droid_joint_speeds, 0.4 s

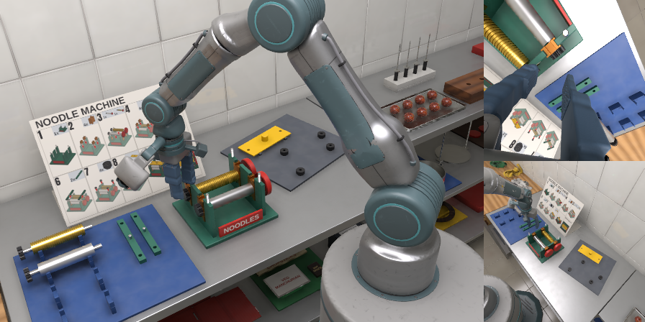R joints -19 30 105 -1 44 -3, 541 169 144, 1 -1 -100, -39 92 -1, 44. Torso joints 233. Base. Camera -326 705 928, 62 -54 -57, -68 -73 -5

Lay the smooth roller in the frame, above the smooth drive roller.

[-0.36, 0.38, -0.62, -0.02, 0.25, -0.59, 0.52, 0.000, 0.000, 0.000, 0.000]
